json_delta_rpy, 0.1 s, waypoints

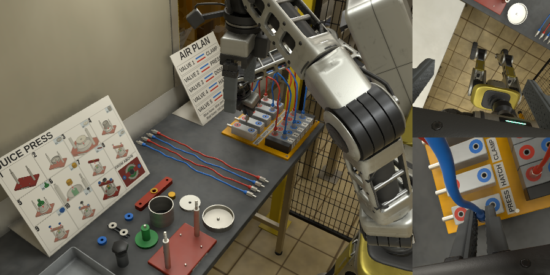R 485 -391 132, -10 -45 -89, -95 31 -5, 12. L 361 182 563, 0 0 -100, 0 -100 0, 110. Base. Camera 183 828 952, 28 -75 -60, -93 -36 0

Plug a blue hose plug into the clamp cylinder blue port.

{"right": {"position": {"x": -28.9, "y": -64.5, "z": -10.0}, "rotation": {"roll": -6.8, "pitch": 4.2, "yaw": 2.4}, "grip": 0.00}, "left": {"position": {"x": -0.7, "y": -0.4, "z": 1.2}}, "base": {"forward": 0.0, "left": 0.1, "turn_left": 0.0}}
